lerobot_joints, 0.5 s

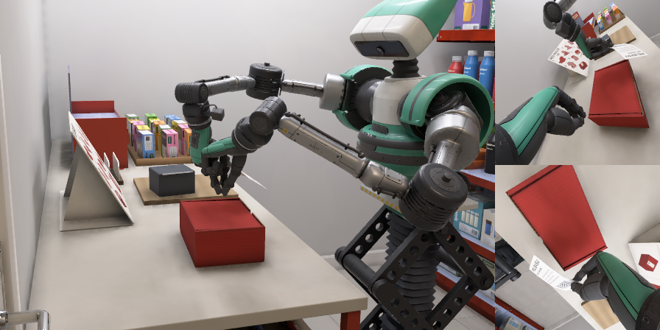R joints 104 18 -100 66 104 -108 27, 463 -109 1058, -75 -38 -54, 54 12 -83, 0, tips 15 42 124, 17 51 125, 6 45 63, -10 43 56, -22 42 51. L joints 55 49 -34 99 90 -73 -27, 530 166 1073, 10 -18 -98, -48 85 -20, 0, tips 15 -42 124, 24 -50 125, 6 -50 125, -10 -42 60, -21 -41 54. Torso joints 295. Base. Camera 773 1298 1379, -25 -94 -22, -97 25 1
{"right_j1.pos": 104.2, "right_j2.pos": 17.8, "right_j3.pos": -100.2, "right_j4.pos": 66.2, "right_j5.pos": 104.4, "right_j6.pos": -108.3, "right_j7.pos": 26.5, "right_grip.pos": 0, "right_thumb_x.pos": 15.1, "right_thumb_y.pos": 41.9, "right_thumb_z.pos": 123.9, "right_index_x.pos": 16.6, "right_index_y.pos": 51.3, "right_index_z.pos": 125.2, "right_middle_x.pos": 6.3, "right_middle_y.pos": 44.7, "right_middle_z.pos": 62.9, "right_ring_x.pos": -10.0, "right_ring_y.pos": 43.3, "right_ring_z.pos": 55.7, "right_little_x.pos": -21.8, "right_little_y.pos": 41.7, "right_little_z.pos": 51.0, "left_j1.pos": 55.3, "left_j2.pos": 49.4, "left_j3.pos": -33.7, "left_j4.pos": 98.8, "left_j5.pos": 89.9, "left_j6.pos": -72.5, "left_j7.pos": -27.2, "left_grip.pos": 0, "left_thumb_x.pos": 15.1, "left_thumb_y.pos": -41.8, "left_thumb_z.pos": 124.0, "left_index_x.pos": 23.9, "left_index_y.pos": -50.3, "left_index_z.pos": 125.4, "left_middle_x.pos": 6.1, "left_middle_y.pos": -50.2, "left_middle_z.pos": 124.9, "left_ring_x.pos": -9.6, "left_ring_y.pos": -41.6, "left_ring_z.pos": 60.4, "left_little_x.pos": -21.3, "left_little_y.pos": -40.7, "left_little_z.pos": 54.5, "t1.pos": 295.2, "forward.pos": 0.0, "left.pos": 0.0, "turn_left.pos": 0.0}

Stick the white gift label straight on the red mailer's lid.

{"right_j1.pos": 103.3, "right_j2.pos": 20.4, "right_j3.pos": -99.6, "right_j4.pos": 64.4, "right_j5.pos": 112.7, "right_j6.pos": -106.5, "right_j7.pos": 55.7, "right_grip.pos": 0, "right_thumb_x.pos": 19.0, "right_thumb_y.pos": 61.6, "right_thumb_z.pos": 115.6, "right_index_x.pos": 20.5, "right_index_y.pos": 32.5, "right_index_z.pos": 116.3, "right_middle_x.pos": 6.3, "right_middle_y.pos": 44.7, "right_middle_z.pos": 62.9, "right_ring_x.pos": -10.1, "right_ring_y.pos": 43.5, "right_ring_z.pos": 55.5, "right_little_x.pos": -21.1, "right_little_y.pos": 40.8, "right_little_z.pos": 51.7, "left_j1.pos": 55.3, "left_j2.pos": 49.3, "left_j3.pos": -33.7, "left_j4.pos": 98.7, "left_j5.pos": 89.8, "left_j6.pos": -72.5, "left_j7.pos": -27.2, "left_grip.pos": 0, "left_thumb_x.pos": 15.9, "left_thumb_y.pos": -45.2, "left_thumb_z.pos": 122.9, "left_index_x.pos": 23.8, "left_index_y.pos": -48.2, "left_index_z.pos": 125.2, "left_middle_x.pos": 5.7, "left_middle_y.pos": -48.8, "left_middle_z.pos": 124.8, "left_ring_x.pos": -9.8, "left_ring_y.pos": -41.5, "left_ring_z.pos": 59.7, "left_little_x.pos": -21.0, "left_little_y.pos": -40.7, "left_little_z.pos": 54.5, "t1.pos": 295.5, "forward.pos": 0.0, "left.pos": 0.1, "turn_left.pos": 0.0}
